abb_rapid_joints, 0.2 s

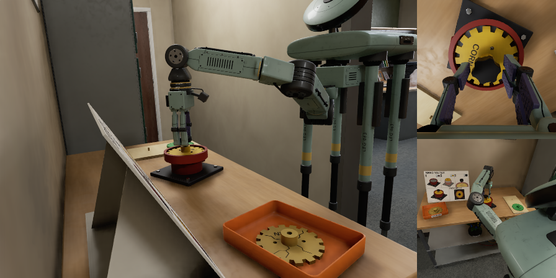R joints -29 113 86 69 -110 -102 10, 811 -81 122, 0 0 -100, 79 61 0, 53. Torso joints 523. Camera 1252 691 317, -55 -80 -22, -82 58 -5
MoveAbsJ [-29.4,113.0,86.1,69.2,-110.4,-101.5,9.8], vmax, fine, tool0;
g_MoveTo 53.2;
Set_torso [523.2];

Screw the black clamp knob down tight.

MoveAbsJ [-29.3,114.9,89.0,68.9,-113.1,-99.8,-18.3], vmax, fine, tool0;
